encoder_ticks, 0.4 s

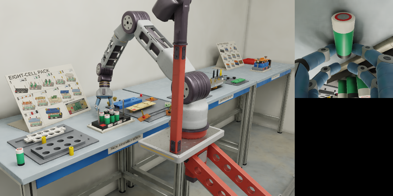R joints 4 49 93 19 60 118, 794 29 884, -31 30 -90, -70 -72 0, 22, tips 19 -18 147, 18 19 147, -18 13 145, -18 -14 145. Torso joints 450. Base. Camera -374 989 1430, 64 -72 -29, -74 -67 1
2097,2601,3104,2259,2729,3386,22,19,-18,147,18,19,147,-18,13,145,-18,-14,145,450,0,0,2048

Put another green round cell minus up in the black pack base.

2105,2581,3082,2249,2771,3396,7,19,-14,145,18,12,145,-18,13,144,-18,-13,145,450,0,0,2048
